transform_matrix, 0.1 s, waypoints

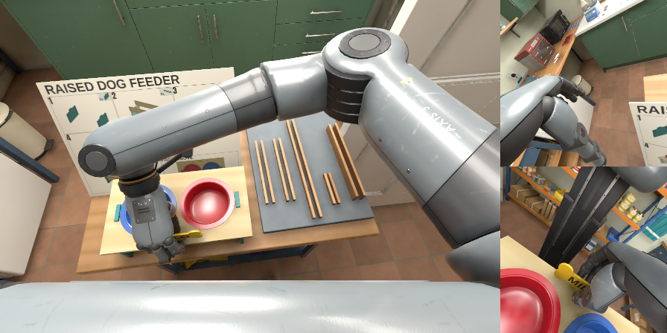R 243 153 118, -3 -6 -100, -99 -16 4, 21, tips 17 28 124, 25 66 125, 6 65 125, -13 40 67. L 468 501 333, 0 0 -100, -71 -70 0, 96, tips 17 13 122, 29 -106 123, 6 -107 125, -18 -107 121. Base. Head 0 60. Camera 117 0 625, 50 0 -86, 0 -100 0
right matrix: 0.165 -0.986 -0.029 0.243 -0.985 -0.163 -0.062 0.153 0.057 0.039 -0.998 0.118; gripper: 0.021; thumb: 0.017 0.028 0.124; index: 0.025 0.066 0.125; middle: 0.006 0.065 0.125; ring: -0.013 0.040 0.067
left matrix: 0.703 -0.712 -0.005 0.468 -0.712 -0.703 0.004 0.501 -0.006 0.001 -1.000 0.333; gripper: 0.096; thumb: 0.017 0.013 0.122; index: 0.029 -0.106 0.123; middle: 0.006 -0.107 0.125; ring: -0.018 -0.107 0.121
base: 0.000 0.000 0.000
head: -0.001 1.045

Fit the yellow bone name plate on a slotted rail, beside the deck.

right matrix: 0.165 -0.986 -0.029 0.243 -0.985 -0.163 -0.062 0.152 0.057 0.038 -0.998 0.144; gripper: 0.022
left matrix: 0.703 -0.712 -0.005 0.469 -0.712 -0.703 0.004 0.500 -0.006 0.001 -1.000 0.333
head: 0.000 1.037
